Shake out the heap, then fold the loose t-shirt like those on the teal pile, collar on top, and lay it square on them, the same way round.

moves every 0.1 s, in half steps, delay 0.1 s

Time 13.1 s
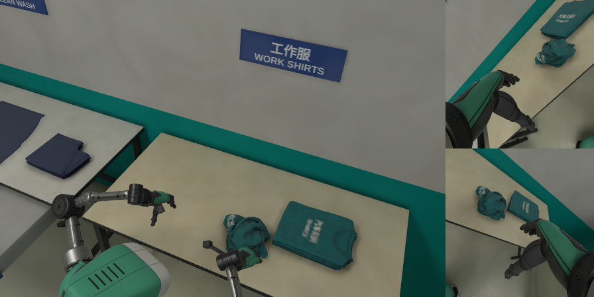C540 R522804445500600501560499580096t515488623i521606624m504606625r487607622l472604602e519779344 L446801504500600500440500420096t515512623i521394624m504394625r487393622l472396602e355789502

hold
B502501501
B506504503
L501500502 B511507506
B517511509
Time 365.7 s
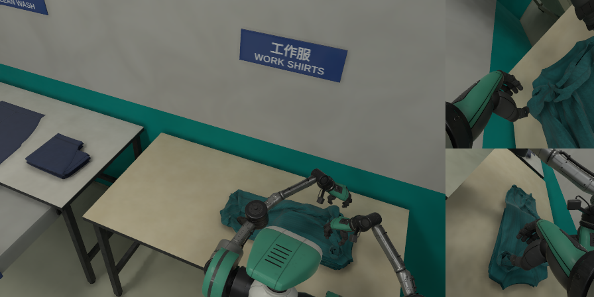C540 R625836502500600500424500566042t515518624i521575625m504576625r488576622l472578609e672821417 L641840553513596526404505528043t515482624i521425626m504424626r487424622l473422609e540810512

L501502504501500498500t500504500i500496500m500496500r500496500l500496500
L504512514507500496500t500510500i500490500m500490500r500490500l500491500
L508524521511500495500t500514500i500486500m500487500r500486500l501490500
L511528524511500495500
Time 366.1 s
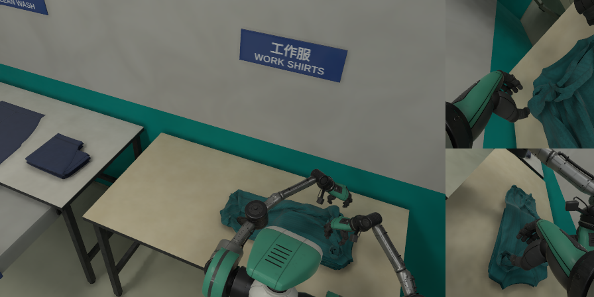C540 R625836502500600500424500565042t515518624i521575625m504576625r488576622l472578609e672821417 L642841555514595528404506528051t515486624i521421626m504420626r487420622l472417609e540810512

L509526525511500495500
L509526525513500494500l499497499
L509526525513500494500
L511526524513500494500
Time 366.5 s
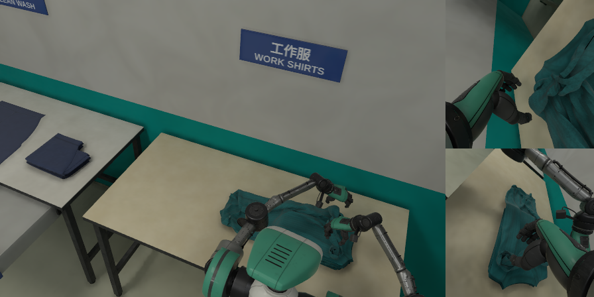C540 R625836502500600500424500565042t515518624i521575625m504576625r488576622l472578609e672821417 L644847560518592536404507529071t515496624i521410626m504411626r487410622l473410609e541814512

L508528521511500495500
L503530512e499510502
L501532504e497508503
Re499494498 L500530500e497512503
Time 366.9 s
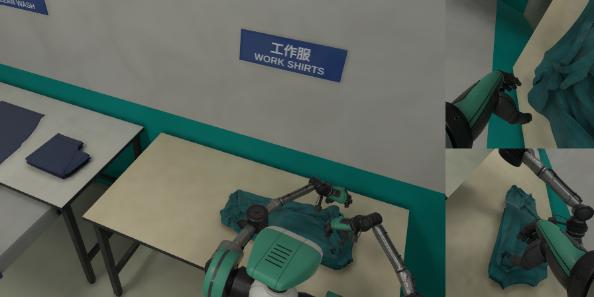C540 R625836502500600500424500565042t515518624i521575625m504576625r488576622l472578609e672821417 L646853565520588542405508529071t515497624i521410626m504411626r487410622l472408608e541817512

L500534500
L500532500
L499530498
hold
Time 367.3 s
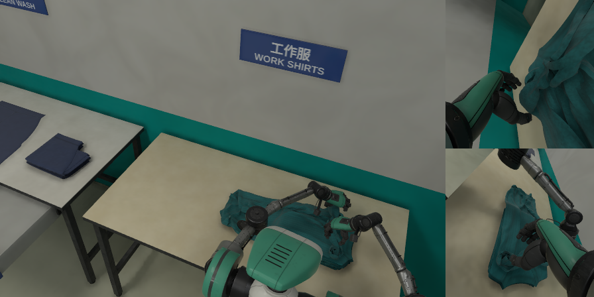C540 R625836502500600500424500565042t515518624i521575625m504576625r488576622l472578609e672820417 L646860565520588542405508529071t515497624i521410626m504411626r487410622l472408608e541820513

L499502498
hold
hold
hold
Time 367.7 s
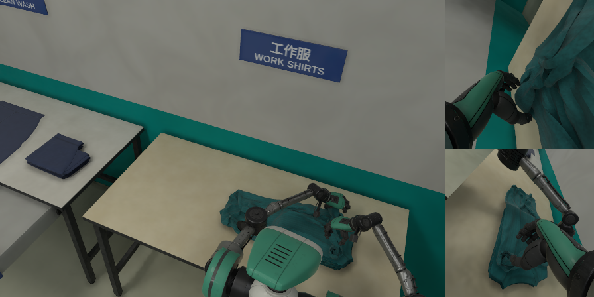C540 R625836502500600500424500565042t515518624i521575625m504576625r488576622l472578609e672821417 L646862565520588542405508529071t515497624i521410626m504411626r487410622l472408608e540821513

L499496498t500498500i500501500m500502500r500501500l500504501
L498494494t500495500i500504500m500505500r500504500l500508501
L496492495t500495500
L496490495t500495500i500504500m500505500r500504500l500505500
L496490495t500495500i500504500m500505500r500505500l500505500
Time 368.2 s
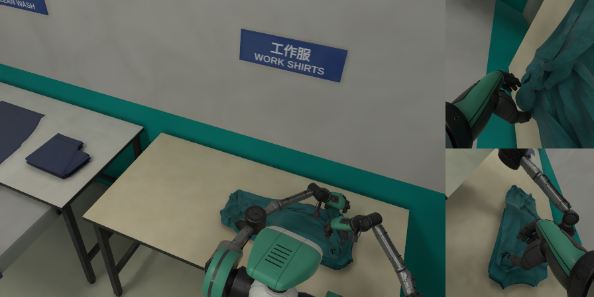C540 R625836502500600500424500565042t515518624i521575625m504576625r488576622l472578609e672821417 L645861564521588542405508529063t515492624i521414626m504415626r487413622l472416609e539821514

L498492494t500495500i500504500m500505500r500505500l500505500
L499494496t500496500i500504500m500506500r500505500l500505500
Lt500496500i500505500m500506500r500505500l500505500
Lt500496500i500505500m500506500r500505500l500505500
